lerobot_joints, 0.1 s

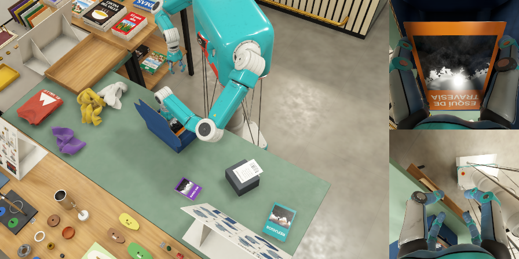R joints 38 42 -62 137 54 -101 -40, 255 -154 136, 3 6 -100, -65 76 3, 53, tips 0 -33 123, 34 0 123, 0 33 123, -33 0 123. L joints 45 33 -61 103 55 -92 -39, 386 139 74, 0 0 -100, 32 95 0, 126, tips 0 89 112, 86 0 114, 0 -86 115, -90 0 112. Torso joints 542. Base. Camera 492 1189 1501, -12 -56 -82, -94 32 -8
{"right_j1.pos": 38.5, "right_j2.pos": 41.9, "right_j3.pos": -61.8, "right_j4.pos": 137.3, "right_j5.pos": 53.5, "right_j6.pos": -101.2, "right_j7.pos": -40.4, "right_grip.pos": 42, "right_thumb_x.pos": 0.0, "right_thumb_y.pos": -33.2, "right_thumb_z.pos": 123.0, "right_index_x.pos": 33.5, "right_index_y.pos": 0.0, "right_index_z.pos": 123.0, "right_middle_x.pos": 0.0, "right_middle_y.pos": 33.4, "right_middle_z.pos": 123.0, "right_ring_x.pos": -33.5, "right_ring_y.pos": 0.0, "right_ring_z.pos": 123.2, "left_j1.pos": 44.8, "left_j2.pos": 33.1, "left_j3.pos": -61.0, "left_j4.pos": 102.5, "left_j5.pos": 54.6, "left_j6.pos": -92.2, "left_j7.pos": -39.1, "left_grip.pos": 100, "left_thumb_x.pos": 0.0, "left_thumb_y.pos": 88.8, "left_thumb_z.pos": 112.4, "left_index_x.pos": 86.1, "left_index_y.pos": 0.0, "left_index_z.pos": 114.4, "left_middle_x.pos": 0.0, "left_middle_y.pos": -86.0, "left_middle_z.pos": 114.7, "left_ring_x.pos": -90.3, "left_ring_y.pos": 0.0, "left_ring_z.pos": 112.3, "t1.pos": 542.4, "forward.pos": 0.0, "left.pos": 0.0, "turn_left.pos": 0.0}

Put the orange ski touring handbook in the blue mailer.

{"right_j1.pos": 38.4, "right_j2.pos": 42.0, "right_j3.pos": -61.8, "right_j4.pos": 137.3, "right_j5.pos": 53.5, "right_j6.pos": -101.2, "right_j7.pos": -40.4, "right_grip.pos": 42, "right_thumb_x.pos": 0.0, "right_thumb_y.pos": -33.1, "right_thumb_z.pos": 123.0, "right_index_x.pos": 34.3, "right_index_y.pos": 0.0, "right_index_z.pos": 122.9, "right_middle_x.pos": 0.0, "right_middle_y.pos": 33.4, "right_middle_z.pos": 122.9, "right_ring_x.pos": -33.4, "right_ring_y.pos": 0.0, "right_ring_z.pos": 123.2, "left_j1.pos": 43.2, "left_j2.pos": 32.2, "left_j3.pos": -62.7, "left_j4.pos": 99.2, "left_j5.pos": 52.1, "left_j6.pos": -88.8, "left_j7.pos": -40.8, "left_grip.pos": 100, "left_thumb_x.pos": 2.0, "left_thumb_y.pos": 67.8, "left_thumb_z.pos": 122.2, "left_index_x.pos": 51.0, "left_index_y.pos": 5.0, "left_index_z.pos": 126.4, "left_middle_x.pos": 4.0, "left_middle_y.pos": -59.0, "left_middle_z.pos": 125.7, "left_ring_x.pos": -65.3, "left_ring_y.pos": 5.0, "left_ring_z.pos": 124.3, "t1.pos": 542.5, "forward.pos": 0.0, "left.pos": 0.0, "turn_left.pos": 0.0}
